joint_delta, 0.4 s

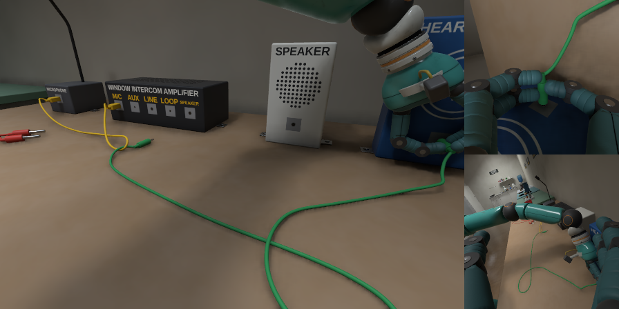R joints 51 50 21 103 -59 80 -108, 478 -214 345, 19 98 -7, 94 -20 -29, 126, tips 0 -75 146, 12 74 147, -12 74 147. L joints 107 21 -85 50 121 -53 -53, 599 -143 41, 1 -58 -82, 4 81 -58, 2, tips 0 11 130, 12 -7 131, -12 -8 131. Torso joints 424. Base. Head 23 24. Camera 184 37 171, 84 35 -40, 39 -92 0

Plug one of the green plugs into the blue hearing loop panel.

R503499496489499503494500 L498467516412509474452498t500476480i500520486m500522485 B500500500
